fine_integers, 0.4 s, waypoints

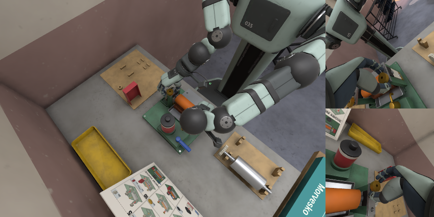R 542 -81 152, 1 0 -100, 82 -57 1, 35, tips 13 15 104, 20 63 105, 5 63 105, -9 34 55. L 538 90 149, 1 -1 -100, 98 21 0, 35, tips 13 -15 105, 20 -63 105, 6 -63 105, -8 -34 55. Base. Camera 779 164 715, -26 -34 -90, -72 69 -5
54187,-8136,15183,27826,14534,121,3541,1259,1504,10432,2007,6303,10507,545,6305,10498,-878,3392,5488,53797,8965,14938,19705,24367,-20,3530,1251,-1535,10451,1981,-6313,10535,573,-6336,10504,-824,-3405,5547,0,0,0

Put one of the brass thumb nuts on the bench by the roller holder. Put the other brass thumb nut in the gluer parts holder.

54156,-8088,15143,27827,14535,107,2647,1260,2017,10432,2007,5903,10507,545,5794,10498,-877,3392,5498,53810,9020,14977,19642,24427,-19,2560,1251,-2035,10451,1981,-5813,10535,573,-5825,10503,-880,-3355,5496,-4,4,3
